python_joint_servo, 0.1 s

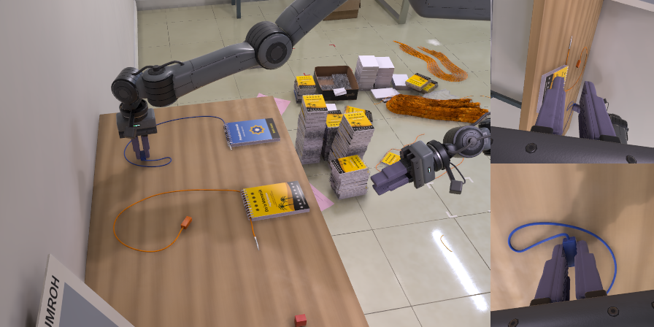R joints 31 40 50 37 33 -85 66, 319 -804 29, 0 -1 -100, 36 -93 1, 13. L joints 39 16 -80 92 -5 -17 -46, 455 -204 110, 40 -85 -34, 15 -31 94, 20. Torso joints 449. Base. Camera 1242 -392 830, -75 -11 -66, -13 99 -1
right.servo_j([0.542, 0.696, 0.875, 0.653, 0.570, -1.487, 1.144])
right.gripper.move(0.013)
left.servo_j([0.680, 0.283, -1.391, 1.609, -0.086, -0.299, -0.807])
left.gripper.move(0.020)
torso.move(0.449)
base.move(0.000, 0.000, 0.000)

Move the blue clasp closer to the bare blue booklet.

right.servo_j([0.427, 0.617, 0.853, 0.876, 0.725, -1.623, 1.124])
right.gripper.move(0.000)
left.servo_j([0.680, 0.286, -1.391, 1.613, -0.086, -0.300, -0.807])
